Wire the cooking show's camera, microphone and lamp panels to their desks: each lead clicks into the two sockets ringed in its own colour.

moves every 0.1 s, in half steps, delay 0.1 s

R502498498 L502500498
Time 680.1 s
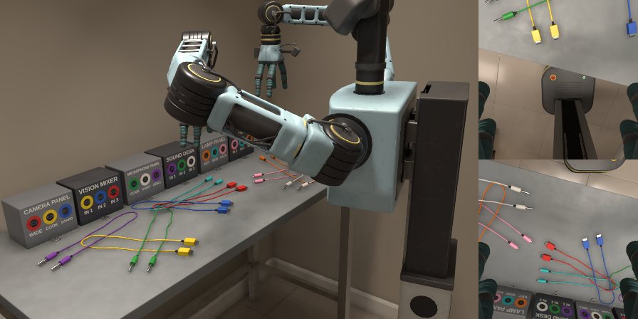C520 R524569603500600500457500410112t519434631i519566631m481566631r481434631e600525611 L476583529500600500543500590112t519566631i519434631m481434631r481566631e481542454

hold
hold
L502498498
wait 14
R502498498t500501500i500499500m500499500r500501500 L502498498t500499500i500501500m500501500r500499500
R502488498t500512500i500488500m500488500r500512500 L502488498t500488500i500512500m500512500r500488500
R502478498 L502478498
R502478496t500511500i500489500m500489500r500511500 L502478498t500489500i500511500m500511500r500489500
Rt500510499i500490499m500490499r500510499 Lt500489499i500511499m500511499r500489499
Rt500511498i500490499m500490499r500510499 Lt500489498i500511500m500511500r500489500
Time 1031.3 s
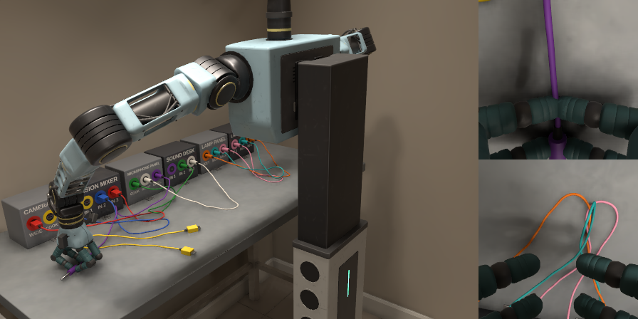C520 R532626665500600500457500410024t519480609i519520609m481520609r481480609e602543652 L393664508500600500594500466000t519504606i519495606m481488607r481511607e434562463

L502484498
L502462498r500479479
L502438500
L502412500
L502390500
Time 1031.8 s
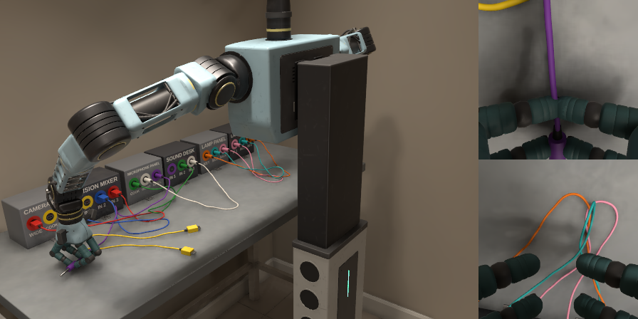C520 R532626665500600500457500410024t519480609i519520609m481520609r481480609e602543652 L393659508500600500594500466000t519504606i519495606m481488607r481511607e434559462

L507386509500506498500
L519394528500516498500
L540420562500532498500
L562452595500548498500
L577478622500562500500
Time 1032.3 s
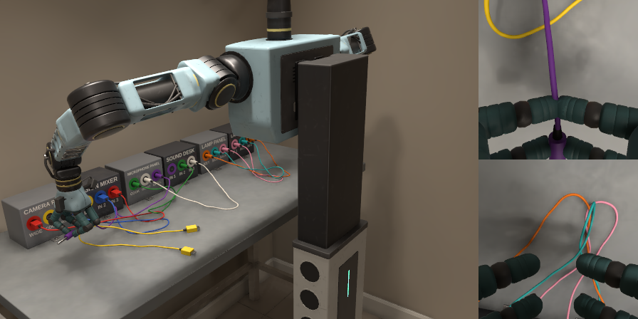C520 R532626664500600500457500410024t519480609i519520609m481520609r481480609e602543652 L396639512500600500591500459000t519504606i519495606m481488607r481511607e436548458

L589494636500570500500
L595500642502574500500
L597502641502576500500e467592576
L599502641502576500500e467590593
L599502641500574500500e469586608
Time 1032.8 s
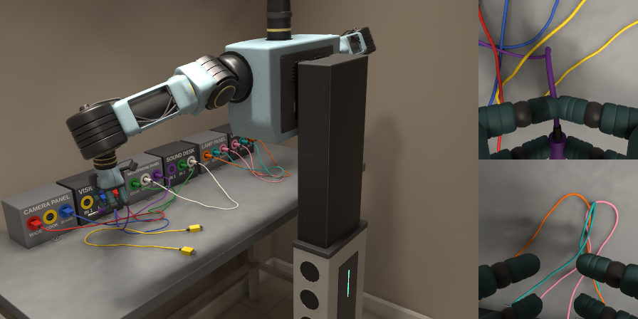C520 R532626665500600500457500410024t519480609i519520609m481520609r481480609e602543652 L412637539500600500563500422000t519504606i519495607m481488607r481511607e431562467

L599500641502574500500
L599502641502574500500
L601502641502576500500
L601502641500574500500
L601500641502576500500
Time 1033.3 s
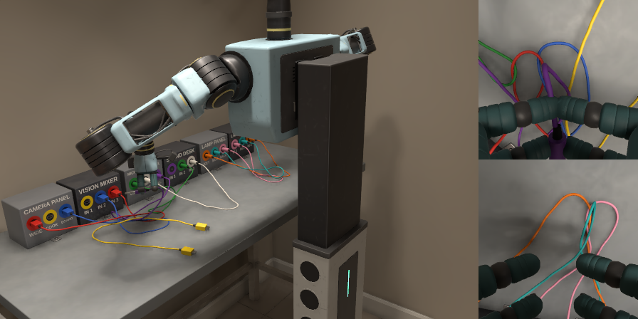C520 R532626665500600500457500410024t519480609i519520609m481520609r481480609e602543652 L432637568500600500515500401000t519504606i519495607m481488607r481511607e426578491

L599500641502574500500
L593500642502574500500
L584500645502572500500
L568504645502568500500
L545510642502560500500
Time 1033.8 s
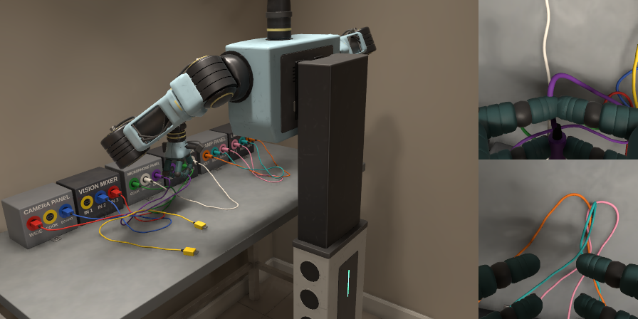C520 R532626665500600500457500410024t519480609i519520609m481520609r481480609e602543652 L451638597500600499464499407000t519504606i519495607m481488607r481511607e430585524

L519524623502548500500
L491540596504530500500
L476546565504516500500
L470542540
L474530521
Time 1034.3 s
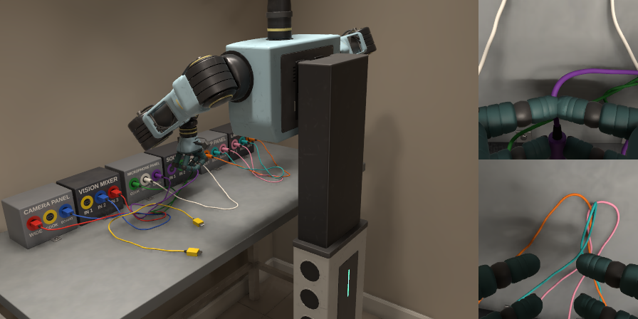C520 R532627665500600500457500410024t519480609i519520609m481520609r481480609e602543652 L455643621500600499436499423000t519504606i519495607m481488607r481511607e441582546

hold
hold
hold
hold
L500500496
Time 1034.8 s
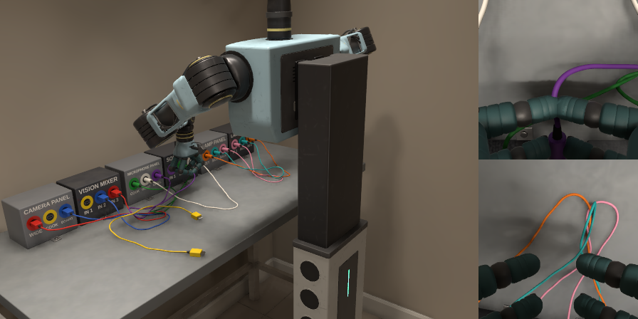C520 R532626665500600500457500410024t519480609i519520609m481520609r481480609e602543652 L452647624500600500436500423000t519504606i519495607m481488607r481511607e443582549

hold
hold
hold
L500500496
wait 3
L498500498502502502500
L496502500502504504500
L489502505
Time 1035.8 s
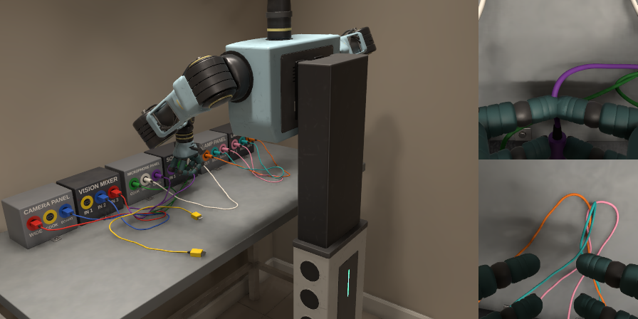C520 R532626665500600500457500410024t519480609i519520609m481520609r481480609e602543652 L452648624500600500436500423000t519504606i519495607m481488607r481511607e443582548

L483500510
L478500515
L476498517
L474498519
L474498519
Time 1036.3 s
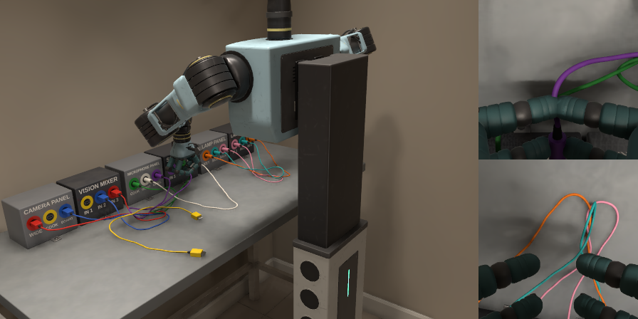C520 R532626665500600500457500410024t519480609i519520609m481520609r481480609e602543652 L448648627499600501435500424000t519504606i519495607m481488607r481511607e444581550

L474498519502500502500
L474498519
L474498517
L476498517
hold
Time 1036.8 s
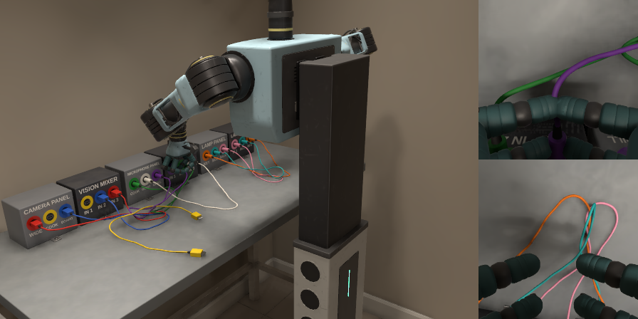C520 R533626664500600500457500410024t519480609i519520609m481520609r481480609e602543652 L444648630498600501434500424000t519504606i519495607m481488607r481511607e447578555

hold
hold
hold
hold
L496498498
L501498494500500500500t500488489
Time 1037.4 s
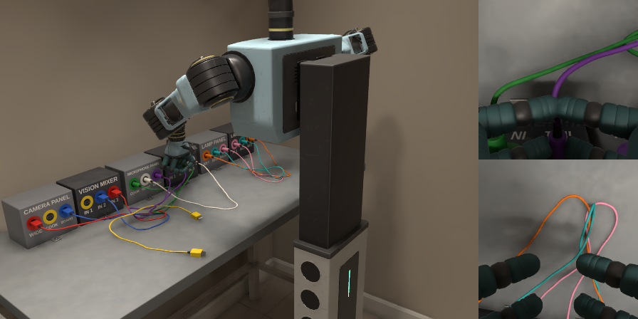C520 R533626664500600500457500410024t519480609i519520609m481520609r481480609e602543652 L443648631498600502435500424000t519504606i519495607m481489608r481511607e448578556

L501500494t500493493i500513486m500516485r500484486
Lt500506500i500499497m500504496r500497497
Lt500515503i500487502m500493501r500508502
Lt500516503i500484502m500491501r500510502
L500498496t500514503i500484503m500491501r500510502
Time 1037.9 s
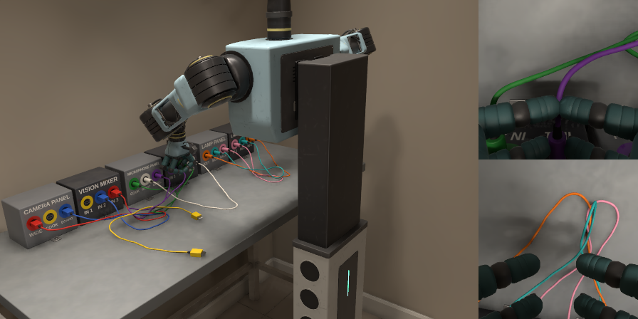C520 R532626665500600500457500410024t519480609i519520609m481520609r481480609e602543652 L443648631498600502435500424002t519510606i519492606m481487608r481512607e447579554

Lt500505501i500492501m500494501r500506501
L503492494i500498500m500498500r500502500
L507482491t500498500i500501500m500501500
L516466484r500499500e478492488
L525454475498496498500
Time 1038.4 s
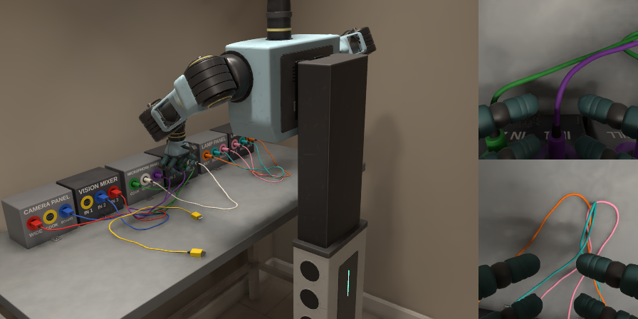C520 R532626665500600500457500410024t519480609i519520609m481520609r481480609e602543652 L444647630498600502435500424026t519521609i519479609m481479609r481521609e446579554

L533448460498484496500
L538448449498466496500t500502500i500498500m500498500r500502500
L535460437498438496500
L528474432498414496500
L520490427498392498500t500501500
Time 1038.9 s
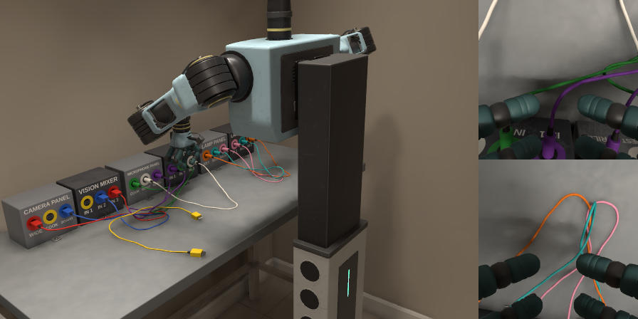C520 R532626665500600499457499410024t519480609i519520609m481520609r481480609e602543652 L450638623499600501447500415027t519521609i519479609m481479609r481521609e439579547

L516498428500380498500m500499500
L511502426500374498500
L512502428500372498500e497540440
L512502428498372500500
L512502428498372500500
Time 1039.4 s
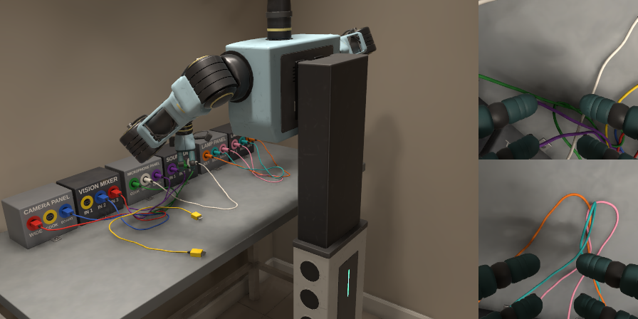C520 R532626665500600499457499410024t519480609i519520609m481520609r481480609e602543652 L453637609500600501524501403029t519522609i519478609m481478609r481522609e437587534

L512504428498372500500
L512504428500372500500
L510504428500372500500
L512502428500372500500e525540437
L512502428500372500500e513526438
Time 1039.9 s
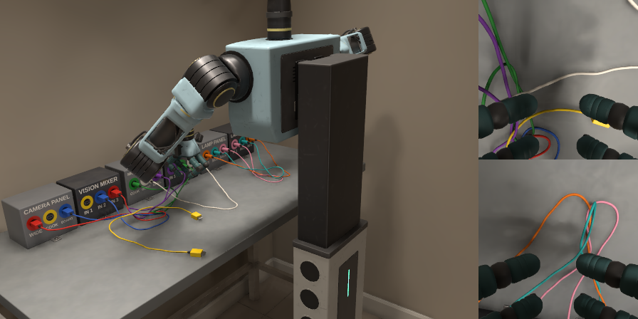C520 R532626665500600499457499410024t519480609i519520609m481520609r481480609e602543652 L456638595500600500591500459029t519522609i519478609m481477609r481522609e440596521

L512502428498374500500e501512439
L510502432500380500500e497504442
L509502439500390500500e508508445
L508502451500412500500e515512456
L506502463498438498500
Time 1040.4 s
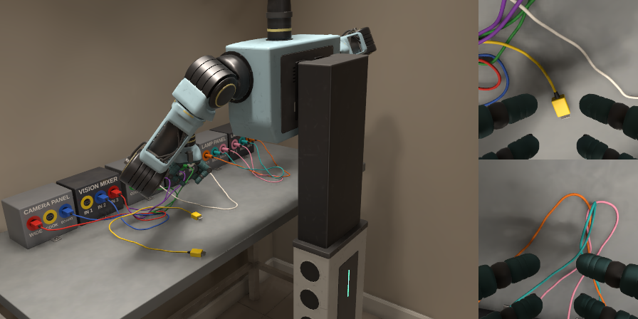C520 R532626665500600500457500410024t519480609i519520609m481520609r481480609e602543652 L458638582499600501591500542029t519522609i519478609m481477609r481522609e441600509

L503502477498464498500
hold
hold
hold
hold
